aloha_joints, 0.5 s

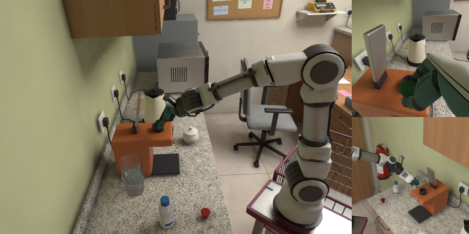R joints 56 2 -5 115 122 -35 -48, 473 -633 285, 39 -44 -81, -75 -66 0, 14, tips 15 27 124, 15 66 126, 6 45 62, -10 42 56. Camera 1038 18 812, -61 -61 -50, -69 72 -3
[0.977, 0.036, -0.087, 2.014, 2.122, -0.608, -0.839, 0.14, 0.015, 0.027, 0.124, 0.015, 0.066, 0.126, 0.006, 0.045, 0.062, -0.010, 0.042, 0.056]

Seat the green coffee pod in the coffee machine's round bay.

[1.062, 0.097, -0.154, 1.942, 2.245, -0.445, -1.083, 0.00, 0.015, 0.035, 0.122, 0.016, 0.057, 0.124, 0.006, 0.045, 0.062, -0.010, 0.042, 0.057]
